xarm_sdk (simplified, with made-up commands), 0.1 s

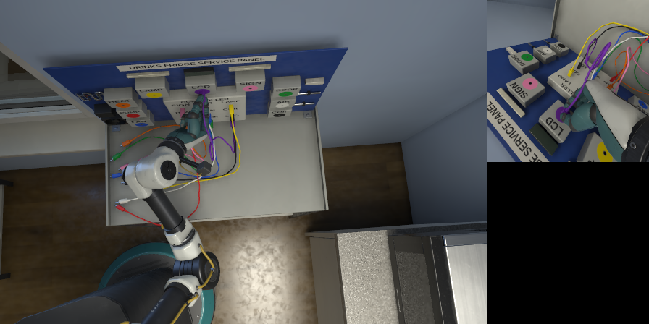R 522 -498 334, 87 -49 9, -8 -32 -95, 1, tips 16 36 124, 16 58 126, 7 45 63, -10 42 56, -22 41 51. Base. Camera 185 -498 1270, 17 -5 -98, -30 -95 0
arm.set_servo_cartesian([522.0, -497.8, 334.4, -84.3, -18.2, -121.2])
arm.set_gripper_position(7)
arm.move_thumb(15.8, 35.8, 123.8)
arm.move_index(16.0, 58.5, 125.7)
arm.move_middle(6.9, 44.7, 62.8)
arm.move_ring(-9.7, 42.2, 56.2)
arm.move_little(-21.8, 41.4, 51.1)
base.move(0.0, 0.0, 0.0)

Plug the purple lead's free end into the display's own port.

arm.set_servo_cartesian([519.3, -496.9, 334.6, -84.3, -18.1, -121.3])
arm.set_gripper_position(38)
arm.move_thumb(15.8, 32.8, 122.8)
arm.move_index(15.0, 62.5, 124.7)
arm.move_middle(6.9, 44.8, 62.8)
arm.move_ring(-9.8, 41.5, 56.3)
arm.move_little(-21.1, 40.6, 51.8)
